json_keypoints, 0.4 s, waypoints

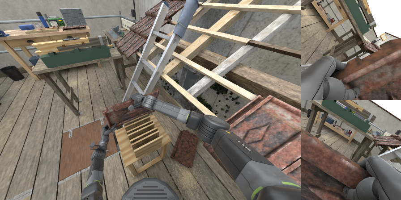R 615 123 793, 21 31 -93, 81 47 34, 15, tips 17 39 124, 21 70 127, 4 68 127, -12 69 122, -29 72 110. L 534 272 664, 71 -69 13, -70 -71 5, 17, tips 17 -35 125, 22 -70 128, 3 -64 126, -12 -65 122, -28 -67 109. Base. Head 0 40. Camera 126 3 1332, 70 0 -71, 0 -100 0
{"right": {"points": [589.0, 86.3, 904.1, 600.5, 115.0, 786.9, 628.7, 131.3, 798.8], "thumb": [16.8, 39.2, 123.6], "index": [21.2, 70.1, 127.0], "middle": [4.4, 67.8, 127.3], "ring": [-12.0, 69.2, 121.5], "little": [-29.0, 72.1, 110.1]}, "left": {"points": [448.1, 355.3, 648.1, 520.7, 259.5, 664.9, 546.3, 285.5, 663.0], "thumb": [17.4, -35.2, 125.0], "index": [22.2, -70.1, 128.3], "middle": [3.3, -63.6, 126.5], "ring": [-12.4, -64.7, 121.6], "little": [-28.2, -66.8, 109.4]}, "base": [0.0, 0.0, 0.000], "head": [0.000, 0.699]}

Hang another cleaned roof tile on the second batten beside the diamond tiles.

{"right": {"points": [586.6, 86.1, 955.5, 604.4, 118.1, 840.8, 620.7, 127.5, 847.7], "thumb": [19.7, 66.1, 111.4], "index": [21.0, 61.2, 125.3], "middle": [4.7, 61.4, 124.9], "ring": [-11.7, 66.7, 120.8], "little": [-28.5, 69.8, 110.1]}, "left": {"points": [445.1, 352.0, 687.1, 524.7, 263.0, 703.2, 539.5, 278.7, 702.0], "thumb": [16.2, -61.4, 115.2], "index": [22.0, -64.4, 127.7], "middle": [3.8, -55.6, 123.5], "ring": [-11.7, -59.2, 119.9], "little": [-26.0, -58.6, 107.7]}, "base": [-0.1, 0.0, 0.000]}
